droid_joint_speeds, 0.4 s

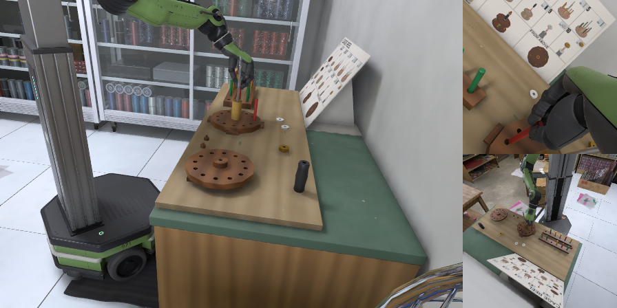R joints -16 34 98 -56 50, 386 -416 871, -3 -9 -100, 82 -57 3, 0, tips 16 38 124, 24 53 125, 6 53 125, -10 42 56. Torso joints 872. Base. Camera -276 -1229 1169, 55 69 -48, 80 -59 7

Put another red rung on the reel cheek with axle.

[0.03, -0.04, -0.08, 0.06, -0.06, 1.00, 0.000, 0.000, 0.000, 0.000, 0.000, 0.000, 0.000, 0.000, 0.000, 0.000, 0.000, 0.000, 0.000, 0.000, 0.000, 0.000]
